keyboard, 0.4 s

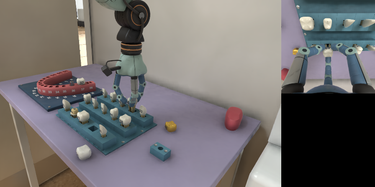R -23 268 561, 0 100 1, -28 -1 96, 27, tips 0 -17 146, 16 8 147, -25 15 148. Base. Camera 335, 1 40 92, 100 -4 0

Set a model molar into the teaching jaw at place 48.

> a23 r51 w23 e9 x15
